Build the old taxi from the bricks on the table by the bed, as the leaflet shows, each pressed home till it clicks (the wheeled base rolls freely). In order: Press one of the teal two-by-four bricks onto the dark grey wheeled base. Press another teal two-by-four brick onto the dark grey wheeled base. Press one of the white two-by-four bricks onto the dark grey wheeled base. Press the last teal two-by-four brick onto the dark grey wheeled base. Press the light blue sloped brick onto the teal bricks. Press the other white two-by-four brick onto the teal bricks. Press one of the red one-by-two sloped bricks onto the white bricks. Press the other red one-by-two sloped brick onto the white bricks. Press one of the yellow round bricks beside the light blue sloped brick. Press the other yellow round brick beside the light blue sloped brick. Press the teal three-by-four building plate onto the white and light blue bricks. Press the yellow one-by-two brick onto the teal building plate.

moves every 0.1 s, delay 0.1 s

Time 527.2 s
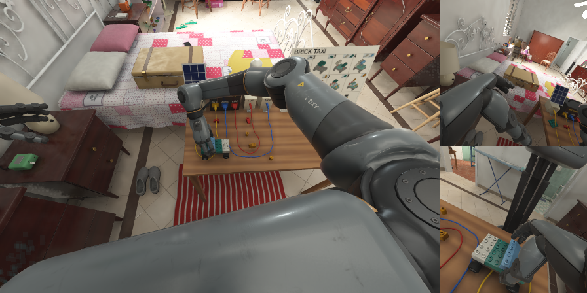C560 R495640335527596503508500400073t517502623i528591625m506591624r487541561e546557325 L387577311569559543553500415096t517513622i529394623m506393625r482393621e390538185

R500497501498493502500m500498500r500499505
R501494502497488503500t499501500
R501492501496486504500
R501492501496486505500
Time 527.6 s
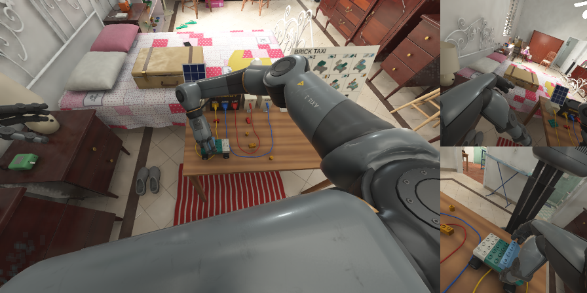C560 R495638336523597502523497403070t517503624i527589625m506590624r487540566e545556325 L387577311569559543553500415096t517513622i529394623m506393625r482393621e390538185

R502492501496485504500
R502493501497486504500
R501496501498492502500
hold
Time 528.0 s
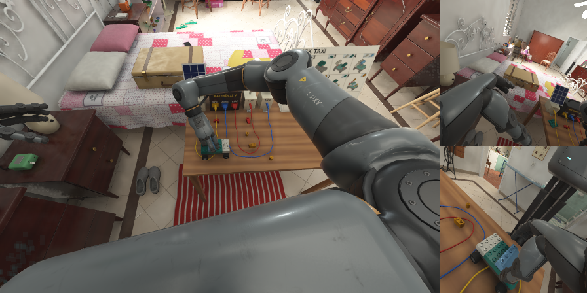C560 R496635336517599501540494409069t516504624i527589625m506590624r487540566e545554326 L387577311569559543553500415096t517513622i529394623m506393625r482393621e390538185

R500500500
R500500500500500500500t500502500i500497500m500497500
Rt500508500i499491500m500492500
Rt500512500i499487500m500488500
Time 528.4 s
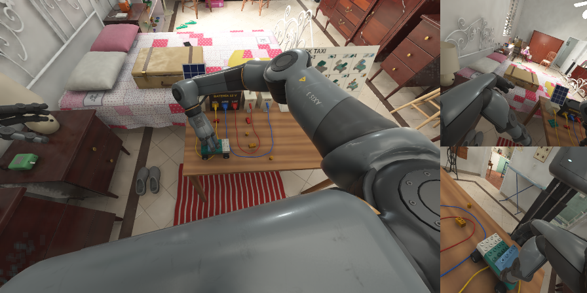C560 R496635336517599501540494409067t517505624i527588625m506588624r487540566e545554326 L387577311569559543553500415096t517513622i529394623m506393625r482393621e390538185

Rt500511500i499488500m500488500
Rt500510500i499488500m500488500
Rt500509500i499488500m500488500
Rt500509500i499489500m500488500
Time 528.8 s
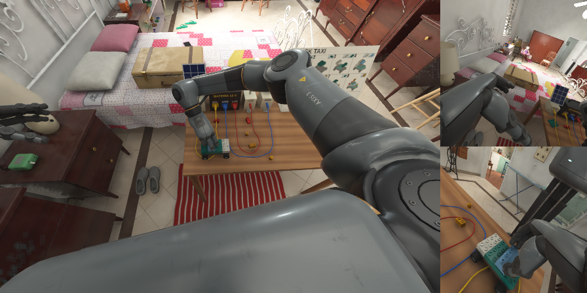C560 R496635336517599501540494409034t517519624i526570625m506571625r487540566e545554326 L387577311569559543553500415096t517513622i529394623m506393625r482393621e390538185

Rt500510500i500495500m500495500
Rt500501500
Rt501510497i499493498m500494498r500500499
Rt500502500i500499500m500498500r500500501
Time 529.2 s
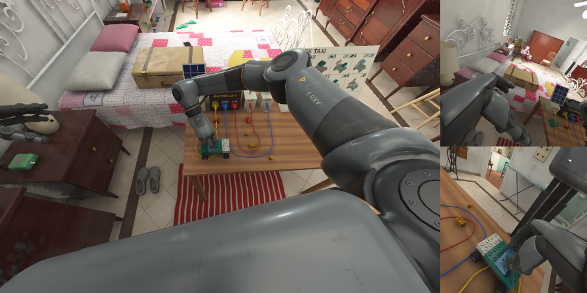C560 R496635336517599501540494409020t517527623i525563624m506564624r487540566e545554326 L387577311569559543553500415096t517513622i529394623m506393625r482393621e390538185

Rt501505499i500498499m500498499r500500501
Rt502518495i499492498m500493497r500500498
Rt500499500i500501500m500501500r500500499
Rt500508498i500497499m500496499r500500499
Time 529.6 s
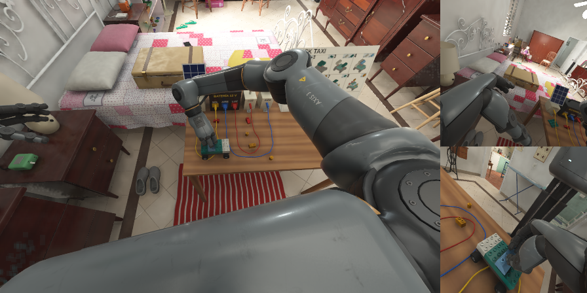C560 R496635336517599501540494409002t518539621i524557623m506558622r487540566e545554326 L387577311569559543553500415096t517513622i529394623m506393625r482393621e390538185

Rt499491503i501506502m500505503r500500501
Rm500503502
Rr500500501
hold
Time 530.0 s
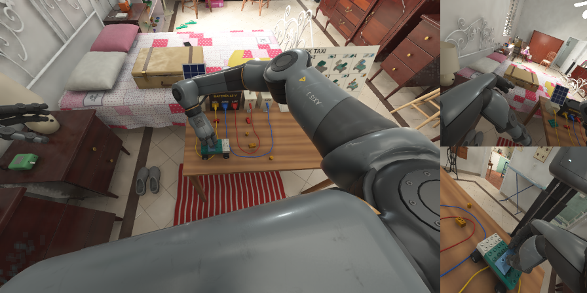C560 R496635336517599501540494409015t517531623i525563625m506562625r487540566e545554326 L387577311569559543553500415096t517513622i529394623m506393625r482393621e390538185

Rm500501500
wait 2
R501502499
R502503499
R501503499
R501503499
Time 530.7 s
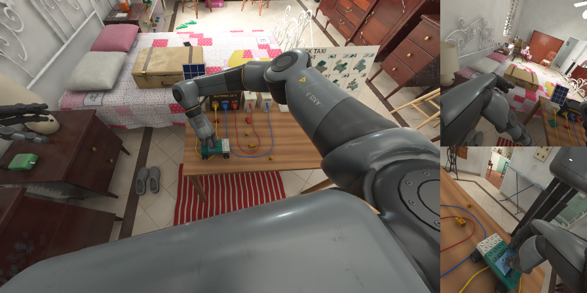C560 R496636336517599501540494409016t517531624i525563625m506563625r487540566e545554326 L387577311569559543553500415096t517513622i529394623m506393625r482393621e390538185

R500503501
R500502502t499500500
hold
hold
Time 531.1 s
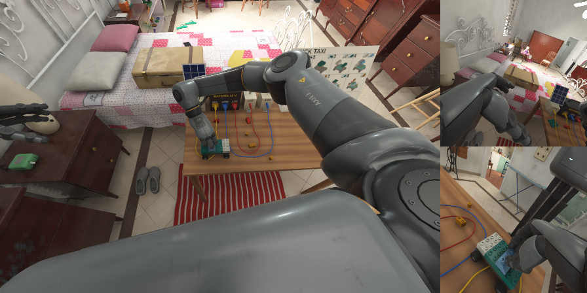C560 R496636336517599501540494409015t517532623i525563625m506563625r487540566e545554326 L387577311569559543553500415096t517513622i529394623m506393625r482393621e390538185

R501503500t499498500
R501505499
R502509499499500499500
R502513499
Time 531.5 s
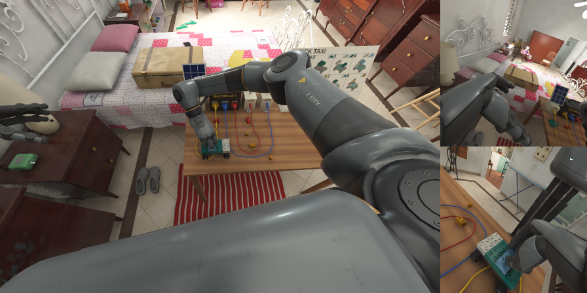C560 R496636336517599501540494409015t517531623i525563625m506562624r487540566e544555326 L387577311569559543553500415096t517513622i529394623m506393625r482393621e390538186

R502515499
R503517500t498499501m500502502
R504518500t499502500i500498499m500501501
R503518499498499499500t499507498i500495498m500498499r500500498
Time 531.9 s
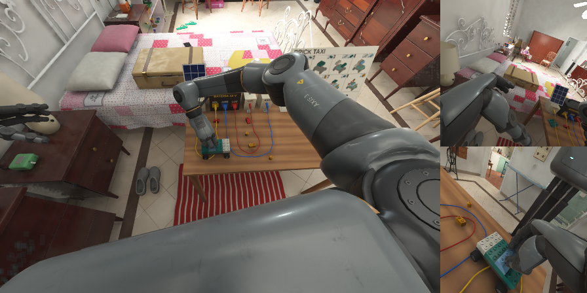C560 R496637337517598502540495409015t519532623i525564625m506562624r487540566e544555326 L387577312569559543553500415096t517513622i529394623m506393625r482393621e390538186

R503518499t499512497i499492498m500495498r500500497
Rt499513497i499491498m500495498
Rt500516495i499488497m500494498r500500497
Rt500509497i499491498m500497499r500500497
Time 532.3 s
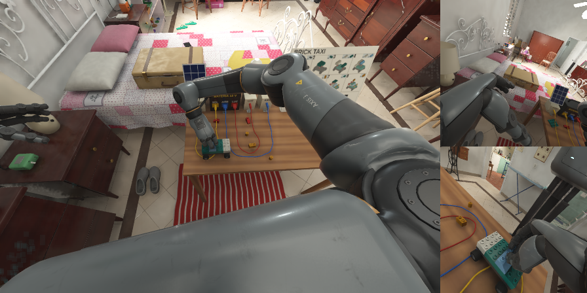C560 R496637337518598501541494409004t519539621i525561624m506558622r487540564e544556326 L387577312569559543553500415096t517513622i529394623m506393625r482393621e390538186

R503517500t499504499i499494499m500501501r500500497 L501501504
Rt499500500i500496499m500504501r500500497 L500501503
Rt499497501i500497500m500505502
Rt499496502i500498500r500501498
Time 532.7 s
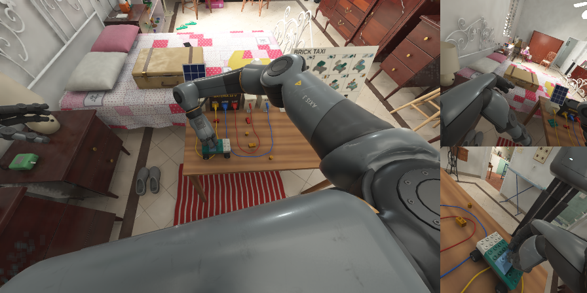C560 R496637337519598500541493409003t519539621i525561624m506557622r487540560e543556326 L387577312569559543553500415096t517513622i529394623m506393625r482393621e390538186

Rt498494502i500499500m500504502
R502516501r500501500
R502509501t498493502i500501500r500500502
R501501500500500500500t498492503i500502501m500505502r500499505
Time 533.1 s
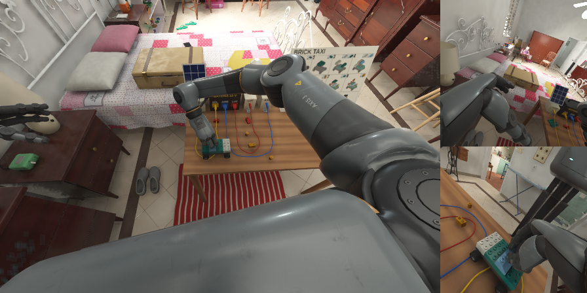C560 R496637337519598500541493409005t519538621i525561624m506558622r487541559e543556326 L387577312569559543553500415096t517513622i529394623m506393625r482393621e390538186

R500497500t498491503i500504501m500506502r500499506
R500494501t499492502i500504500m500505501r500500506
R500488500t499493501i500503500r500500504
R500482499t500497500
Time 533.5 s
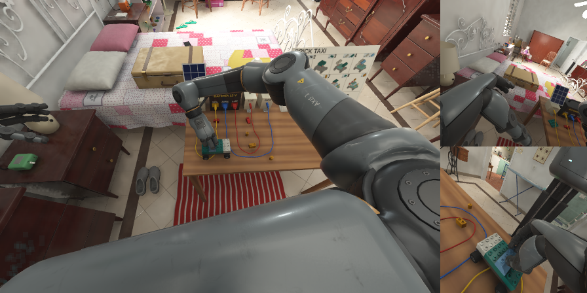C560 R497635336519598500541493409018t517530623i525564624m506565624r487541566e545554325 L387577311569559543553500415096t517513622i529394623m506393625r482393621e390538185

R500479500t500499500
R500478501t500501500
R500484500
hold
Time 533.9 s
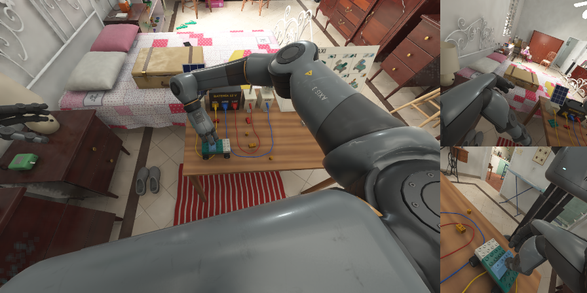C560 R497627336519598501541493409021t517528623i525565625m506565624r487540567e547550326 L387577311569559543553500415096t517513622i529394623m506393625r482393621e390538185

hold
hold
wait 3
R501501500
hold
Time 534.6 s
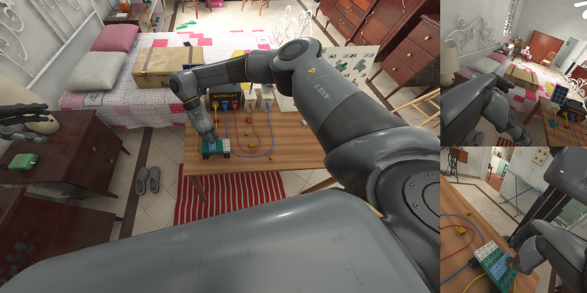C560 R497626336519598501541493409020t517529624i525565625m506565624r487540567e547549327 L387577311569559543553500415096t517513622i529394623m506393625r482393621e390538185

hold
hold
B500500497
B500500489
B500500474
